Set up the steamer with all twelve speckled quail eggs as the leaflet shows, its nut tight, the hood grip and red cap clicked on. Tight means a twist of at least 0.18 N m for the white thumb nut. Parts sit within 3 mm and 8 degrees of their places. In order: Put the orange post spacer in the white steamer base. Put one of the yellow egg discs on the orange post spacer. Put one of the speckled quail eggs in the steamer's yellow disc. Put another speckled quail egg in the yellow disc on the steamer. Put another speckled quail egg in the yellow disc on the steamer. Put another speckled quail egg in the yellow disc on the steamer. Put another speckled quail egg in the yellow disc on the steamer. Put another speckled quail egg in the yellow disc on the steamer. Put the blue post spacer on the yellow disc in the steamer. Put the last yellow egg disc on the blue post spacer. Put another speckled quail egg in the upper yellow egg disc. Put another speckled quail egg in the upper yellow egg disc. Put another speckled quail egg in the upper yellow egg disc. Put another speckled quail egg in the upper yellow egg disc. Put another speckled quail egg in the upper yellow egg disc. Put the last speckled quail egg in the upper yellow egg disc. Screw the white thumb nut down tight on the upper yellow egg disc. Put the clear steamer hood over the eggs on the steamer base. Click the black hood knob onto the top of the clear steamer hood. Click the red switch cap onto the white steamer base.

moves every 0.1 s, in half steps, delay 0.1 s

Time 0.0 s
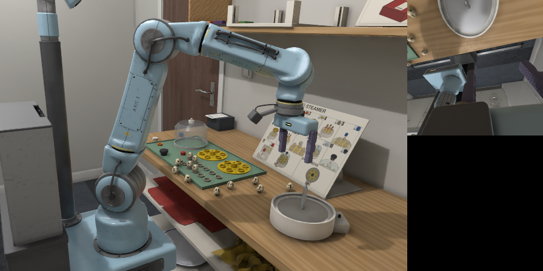C517 R553565443500600500555500416072e473501453

hold
R494502509500496500500
R485504524498492502500
R469504546497486503500
R457506565495478503500
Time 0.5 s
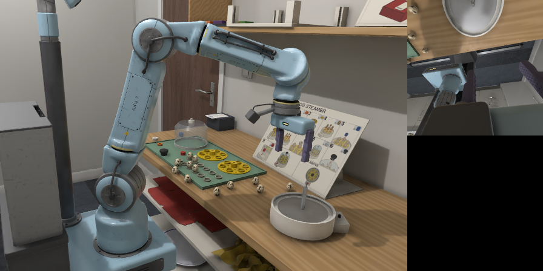C517 R549566448499600499559500420072e470501454

R448508581495474505500
R447510585495472505500
R445510585495472505500
R443510586495472505500
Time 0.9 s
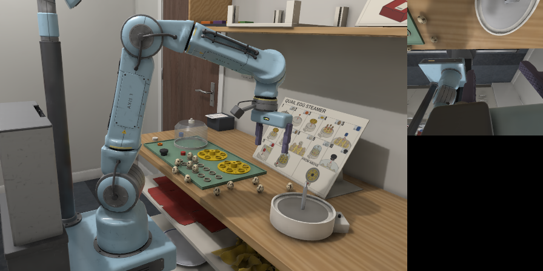C517 R539568464497600495573499432072e463499457

R443512586495472505500
R443510588495470505500
R443510588495470505500
R443512588493472506500
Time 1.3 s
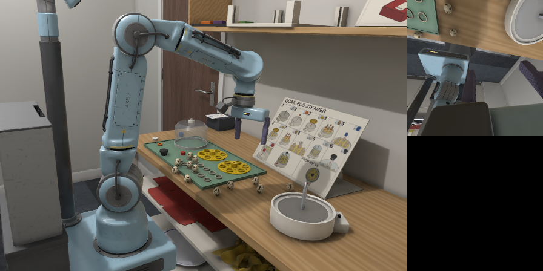C517 R527570483495599490586499449072e457498460

R443510588493472504500
R445510585492472502492
R445510587492472502500
R445510587495472503486
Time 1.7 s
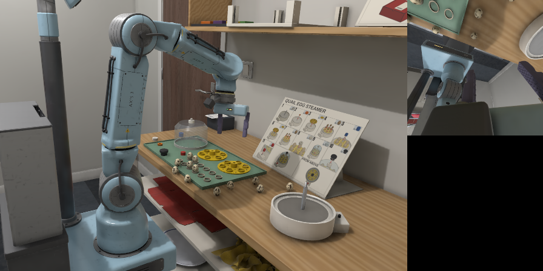C517 R515572502496598483595499469065e456498463

R445510585495470503500
R443512586493470504491
R445510587492472502500
R445510587494472501491
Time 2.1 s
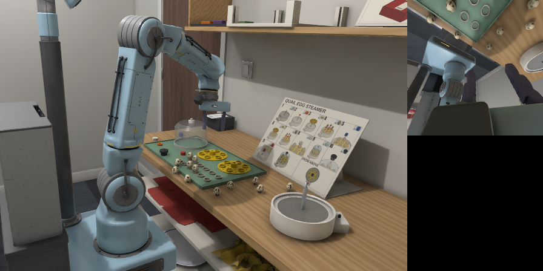C517 R503575522498597476600500491048e460499468

R447510585494472499500
R445512587494472499491
R445512587494472499500
R445510587494472499500e535528568
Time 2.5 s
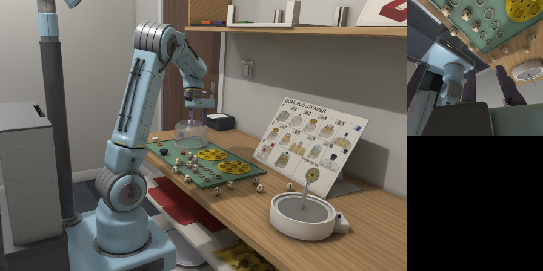C517 R491577541504596471599499512033e467503479

R447510587494472499500
R449512587494472499500
R445512587493470497500
R447512587493472497500
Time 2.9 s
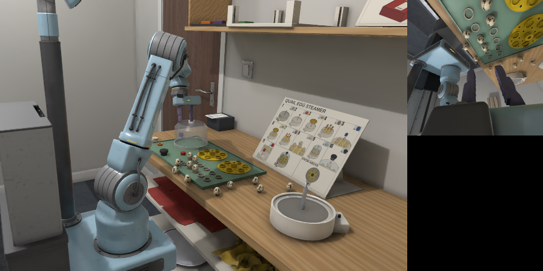C517 R480579560512594468594500534033e473509495

R447510585493472497500
R447510587493472497500
R446512589493470495500
R447512589495472495500
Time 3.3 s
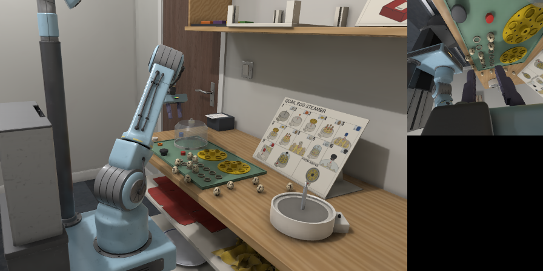C517 R468581580521592466585500553033e470520515

R449512587495472495500
R449512589495470495500
R452512582495472495500
R458510570495478497500
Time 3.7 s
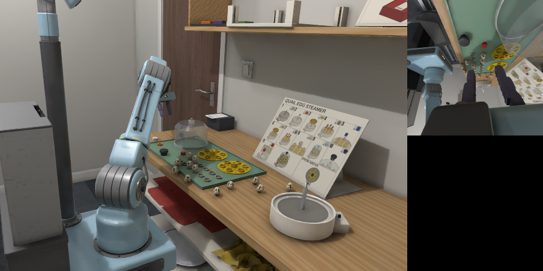C517 R456584601533589469569500572033e453538537

R466508560497482497500
R472506551497484497500
R479504535498488498500
R490502519500494498500
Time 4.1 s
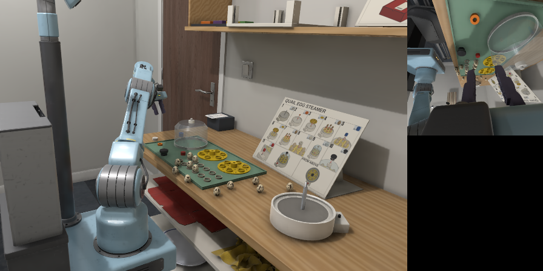C517 R450585611538588470561500579033e443550545

hold
R500500500500498500500
hold
hold
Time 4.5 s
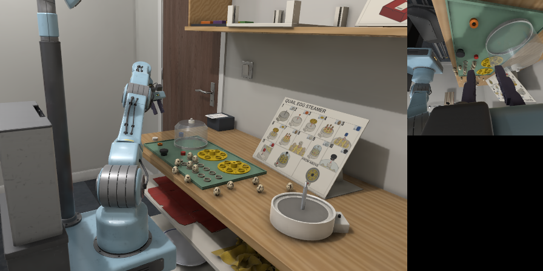C517 R449585612539587471559500581033e439555548

R500504500502510502500
R500506500507520505500
R502510500511532506500
R502512498516544507500
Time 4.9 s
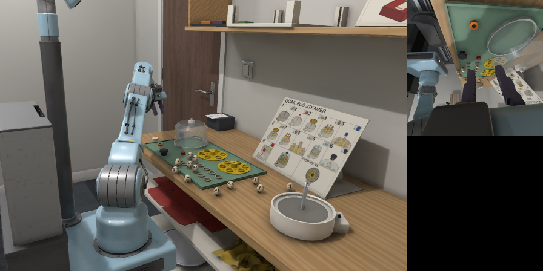C517 R449586612534589471567498574033e440555548

R500516500518550508500
R500514500521552510500e557476488
R500514500521554510500
R500514502521554510500
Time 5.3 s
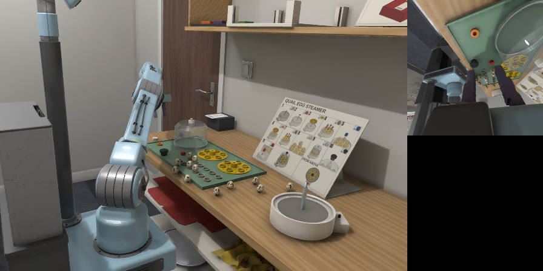C517 R449589612518595474590495544033e449551546

R498514502519554510500
R500512502519554510500
R502514502518554506500
R502514502515556503500
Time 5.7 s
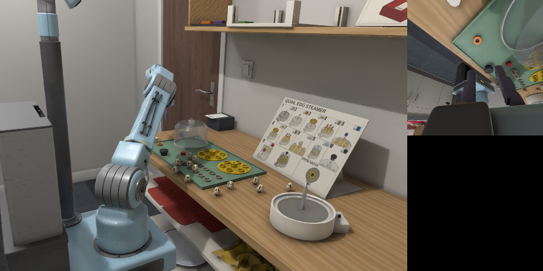C517 R449593613502599484600498504033e461546542

R504516501510556500500
R504516501507556496500
R504514499507558496500e518490490
R506514499505558497500e518492490
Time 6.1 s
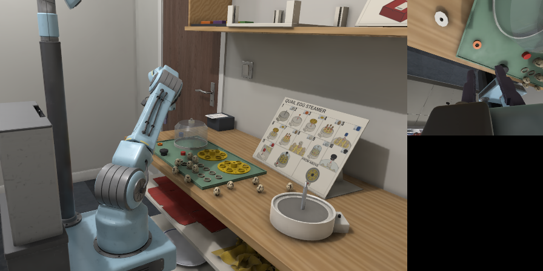C517 R450596613499600492593498463033e467542538

R508516500505556497500
R504516501507556496500
R504514501507556496500
R506514501505558497500
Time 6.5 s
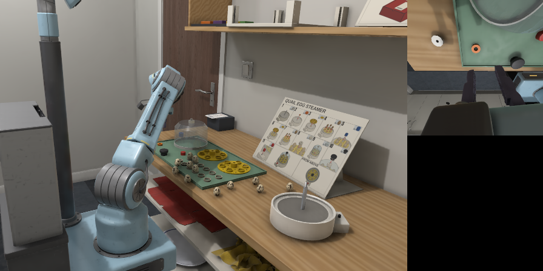C517 R451600613499600499564500424033e470539535

R506516499502556502500
R504516499499558506500
R504514499497558507500
R504514499499556506500e512502497
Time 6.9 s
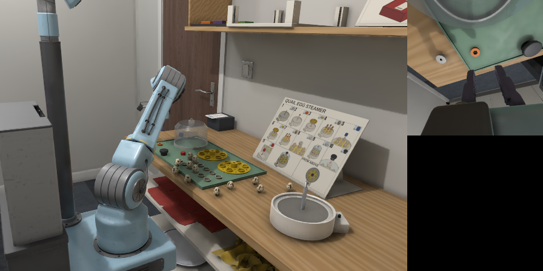C517 R452603613497600500531501405033e470538534

R504516499500556508500
R506516499500556508500
R502514500500556508500
R504514499500556508500
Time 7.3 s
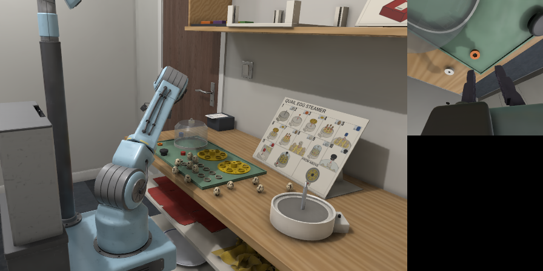C517 R453606613492600503489502401033e472538534

R504514501502556510500
R504514501506556511500
R504514501511552512500e520484479
R505514503515552513500
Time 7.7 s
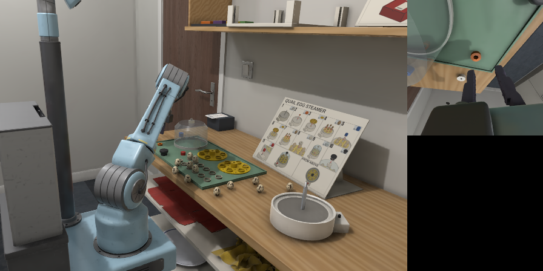C517 R454610613486598512445503416033e475536530

R503512503517554515500
R503512503517552515500
R505514503517554515500
R507514503517552515500
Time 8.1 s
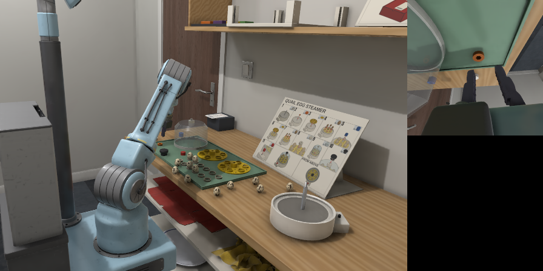C517 R455613614484595529420505441033e476532526

R505512503517550513500
R505510503515546511500e457476491
R502508502510536510500e454480494
R502504502508524507500e465488497
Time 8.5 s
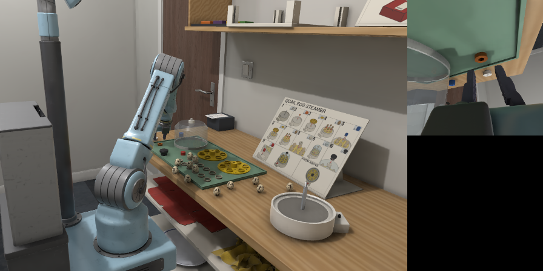C517 R456615614489588545403501476033e468526523

R504504501
hold
R500500500500500500500
hold
hold
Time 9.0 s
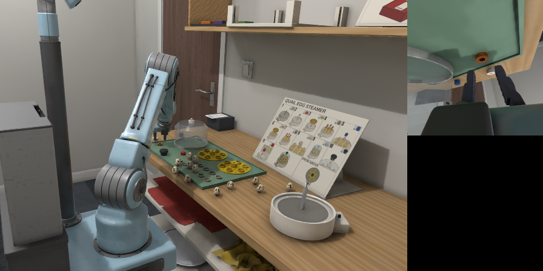C517 R456615615491588547402500481033e466525523

R500506498500506500500
R500512498500512500500
R498520498500514500500e467500509
R500524498500512500500e468502511
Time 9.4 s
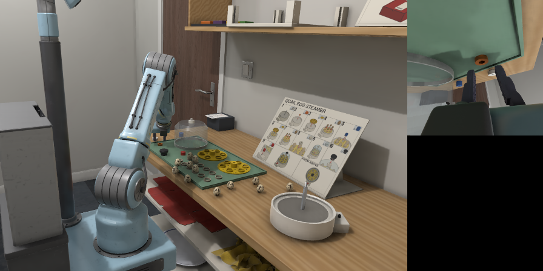C517 R456617614493588548401500487033e464525524

R500522498e479506509
R502518498500502500492
R498512498
R492504500
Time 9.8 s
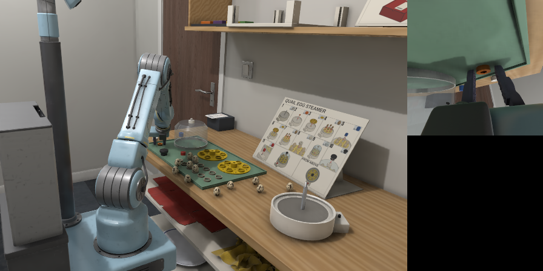C517 R456622614495587548400500491029e459526526

hold
R496502501500500500493
hold
hold
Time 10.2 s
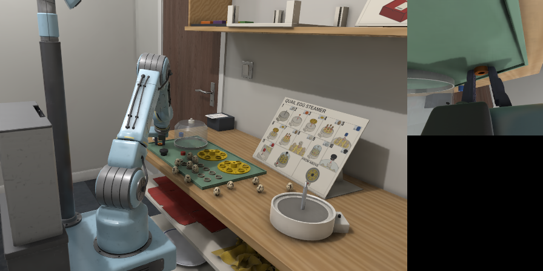C517 R455622614496587548400500491021e458526526

hold
R500502500500500500495
hold
hold
R500482500e489490494
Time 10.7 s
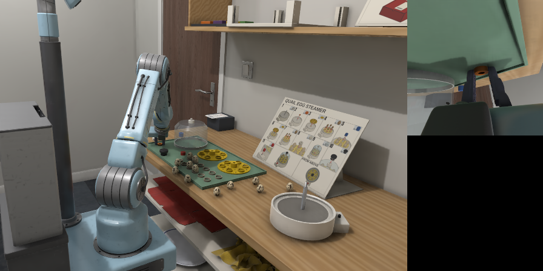C517 R455622614496587549400500491021e458526526

R503464495e484480483
R523454473500498500500e498468464
R546460445500496500500e517460447
R562468425500494500500
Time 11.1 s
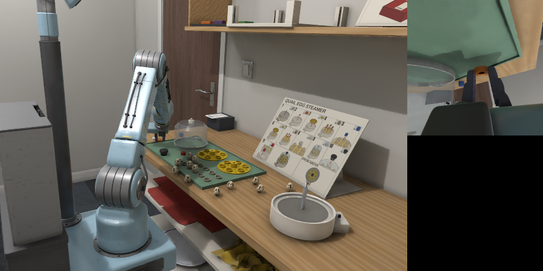C517 R457616612495587548400500491021e456522522

R564476419500494500500
R568482416500494500500
R568482416498492500500
R568482416498492500500
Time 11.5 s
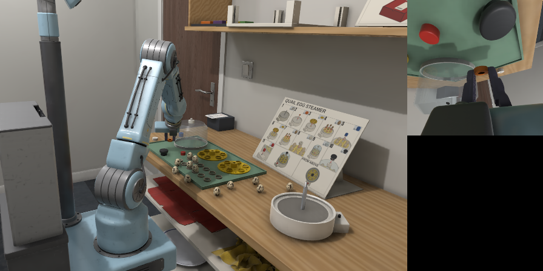C517 R471610594493587549401500486021e466514507

R570482415500494500500
R566480416500494500500
R566480418500494500500
R568482416500494500500
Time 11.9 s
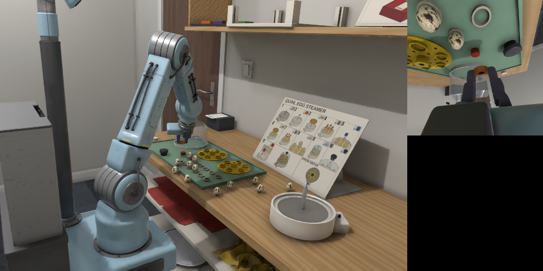C517 R485606576491587548402500481021e475508491

R569482414498494500500e524488429
R568482416498494500500e517490435
R570482415500492500500e507490439
R568482416500492502500
